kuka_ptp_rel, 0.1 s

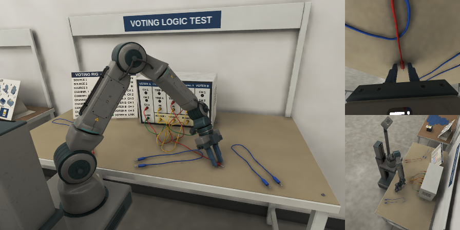R joints 38 31 -8 108 -39 41 108, 350 -435 17, -26 -42 -87, 84 -54 1, 27. Torso joints 454. Base. Camera -413 -493 544, 88 28 -39, 29 -96 -4

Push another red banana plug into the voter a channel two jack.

PTP_REL {A1 0.07, A2 0.18, A3 -0.03, A4 -0.07, A5 -0.03, A6 -0.13, A7 -0.01}
